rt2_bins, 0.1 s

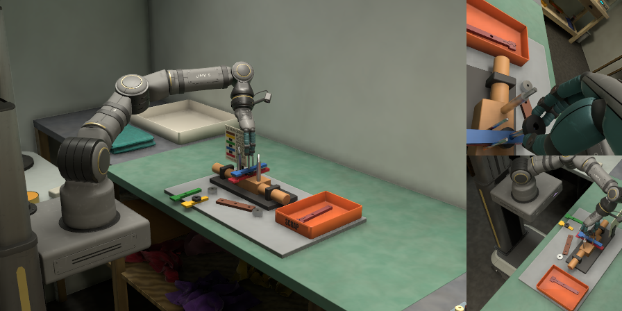R 512 -77 140, 0 0 -100, -59 -81 0, 18, tips 13 23 104, 20 54 105, 5 54 105. Base. Camera -522 -1301 711, 59 73 -34, 78 -63 -1

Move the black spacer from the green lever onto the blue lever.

0 128 128 128 128 128 128 246 128 128 128 128 128 128 128 128 128 128 128 128
